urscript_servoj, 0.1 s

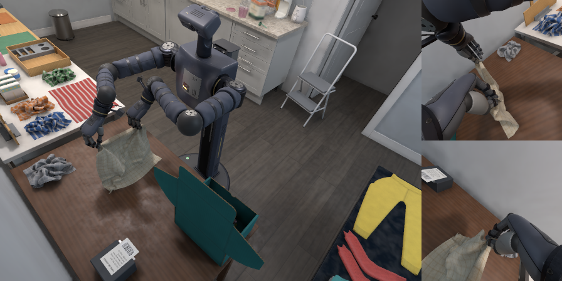R joints 77 23 -69 92 49 -83 56, 620 -32 231, 0 5 -100, 99 14 0, 0, tips 14 44 124, 21 53 126, 6 51 125, -12 47 122, -28 49 110. L joints 98 14 -93 122 60 -93 107, 421 -44 231, -1 -5 -100, -100 3 1, 0, tips 16 -41 124, 22 -52 126, 8 -51 125, -13 -47 122, -27 -49 109. Torso joints 705. Base. Camera 868 768 1057, -55 -44 -71, -70 71 11
servoj([1.3477, 0.3936, -1.2052, 1.6000, 0.8512, -1.4413, 0.9739]) # right
rq_move(255) # right
set_thumb([0.014, 0.044, 0.124]) # right
set_index([0.021, 0.053, 0.126]) # right
set_middle([0.006, 0.051, 0.125]) # right
set_ring([-0.012, 0.047, 0.122]) # right
set_little([-0.028, 0.049, 0.110]) # right
servoj([1.7180, 0.2425, -1.6273, 2.1253, 1.0549, -1.6188, 1.8735]) # left
rq_move(255) # left
set_thumb([0.016, -0.041, 0.124]) # left
set_index([0.022, -0.052, 0.126]) # left
set_middle([0.008, -0.051, 0.125]) # left
set_ring([-0.013, -0.047, 0.122]) # left
set_little([-0.027, -0.049, 0.109]) # left
set_torso([0.705])
set_base([0.000, 0.000, 0.0000])

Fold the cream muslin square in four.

servoj([1.3030, 0.4462, -1.2099, 1.6236, 0.8335, -1.3983, 0.9579]) # right
set_thumb([0.021, 0.083, 0.099]) # right
set_index([0.019, 0.028, 0.113]) # right
set_middle([0.005, 0.039, 0.119]) # right
set_little([-0.028, 0.050, 0.109]) # right
servoj([1.6816, 0.1790, -1.6701, 2.0767, 1.0013, -1.6033, 1.9043]) # left
set_thumb([0.022, -0.081, 0.100]) # left
set_index([0.018, -0.028, 0.114]) # left
set_middle([0.005, -0.039, 0.119]) # left
